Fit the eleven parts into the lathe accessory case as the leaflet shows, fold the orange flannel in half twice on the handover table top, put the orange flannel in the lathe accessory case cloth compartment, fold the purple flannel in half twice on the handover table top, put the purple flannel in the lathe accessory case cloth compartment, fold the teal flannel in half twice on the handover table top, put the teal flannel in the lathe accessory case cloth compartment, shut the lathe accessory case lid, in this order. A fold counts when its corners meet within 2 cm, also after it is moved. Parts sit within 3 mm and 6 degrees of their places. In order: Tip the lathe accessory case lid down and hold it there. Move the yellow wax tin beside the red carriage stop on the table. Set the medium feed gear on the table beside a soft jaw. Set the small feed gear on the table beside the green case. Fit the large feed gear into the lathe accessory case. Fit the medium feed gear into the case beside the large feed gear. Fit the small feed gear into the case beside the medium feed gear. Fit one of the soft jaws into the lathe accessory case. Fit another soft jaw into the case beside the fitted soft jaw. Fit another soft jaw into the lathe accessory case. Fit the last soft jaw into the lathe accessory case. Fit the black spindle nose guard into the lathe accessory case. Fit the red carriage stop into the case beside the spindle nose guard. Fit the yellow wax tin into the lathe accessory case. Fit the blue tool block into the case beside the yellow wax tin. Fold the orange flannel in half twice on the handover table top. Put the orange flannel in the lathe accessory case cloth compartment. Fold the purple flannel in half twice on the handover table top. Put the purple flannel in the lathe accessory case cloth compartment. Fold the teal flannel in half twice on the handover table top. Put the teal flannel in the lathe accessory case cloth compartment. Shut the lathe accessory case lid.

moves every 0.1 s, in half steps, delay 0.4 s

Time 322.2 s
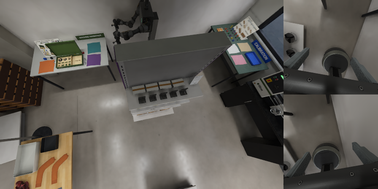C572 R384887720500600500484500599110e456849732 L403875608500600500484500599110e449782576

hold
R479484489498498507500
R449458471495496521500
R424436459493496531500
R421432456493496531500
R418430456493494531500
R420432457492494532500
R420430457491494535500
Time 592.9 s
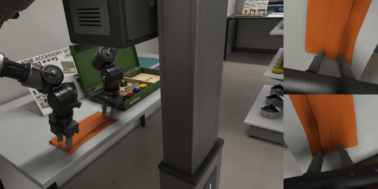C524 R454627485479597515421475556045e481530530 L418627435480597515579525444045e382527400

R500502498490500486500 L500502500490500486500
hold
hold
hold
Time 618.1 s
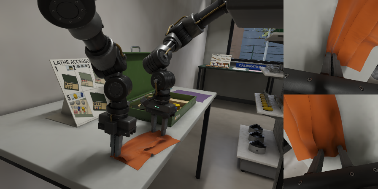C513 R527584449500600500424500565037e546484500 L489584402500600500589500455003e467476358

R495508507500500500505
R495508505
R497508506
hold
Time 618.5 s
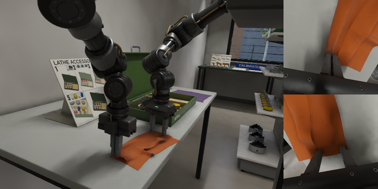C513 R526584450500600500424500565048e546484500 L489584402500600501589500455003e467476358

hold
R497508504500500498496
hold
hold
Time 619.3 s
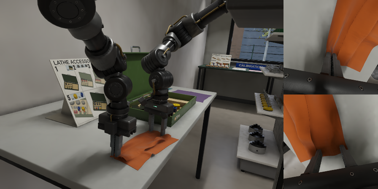C513 R525584450500600500424500565048e545484500 L489584402500600501589500455003e467476358

hold
R502508502498500500496
hold
hold
R502508500500500498500
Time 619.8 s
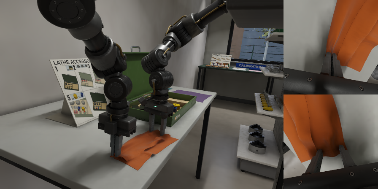C513 R525584451500600500424500565044e546484500 L489584402500600501589500455003e467476358

R502508500500500498496
hold
hold
hold
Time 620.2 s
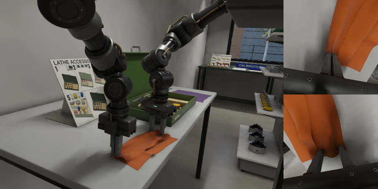C513 R525584451500600499424500565040e546484500 L489584402500600501589500455003e467476358

R502508500500500500496
hold
hold
hold
hold
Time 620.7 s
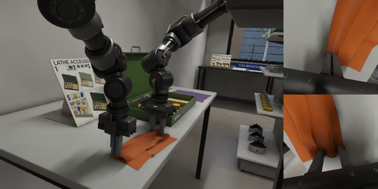C513 R525584451500600500424500565037e546484500 L489584402500600501589500455003e467476358

hold
R502508502500500498495
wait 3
R502508500498500500494
hold
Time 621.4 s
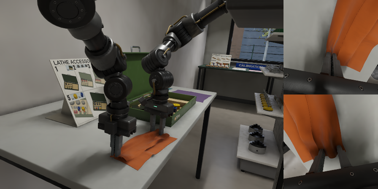C513 R525584451500600500424500565030e546484500 L489584402500600500589500455003e467476358

hold
hold
R502508500500500498496
hold
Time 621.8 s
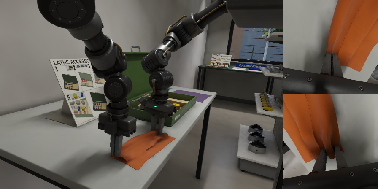C513 R525584451500600500424500565023e546484500 L489584402500600501589500455003e467476358

hold
hold
R502508500500500500494
hold
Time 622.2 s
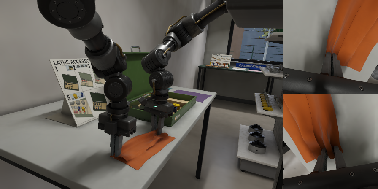C513 R525584451500600500424500565019e546484500 L489584402500600500589500455003e467476358

hold
hold
R502508500498500498495
hold
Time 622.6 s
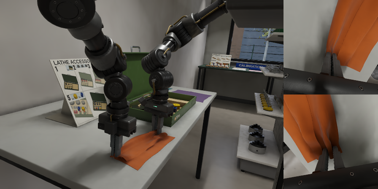C513 R525584451500600500424500565014e546484500 L489584402500600500589500455003e467476358

hold
R502508500500500500500
hold
hold
hold
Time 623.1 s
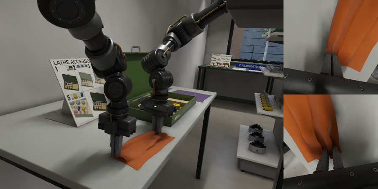C513 R525584451500600500424501565012e546484500 L489584402500600500589500455003e467476358

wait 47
R502508500500500498494
R502508500500500498494
R502508500500500500494
hold
R502508500498500500495
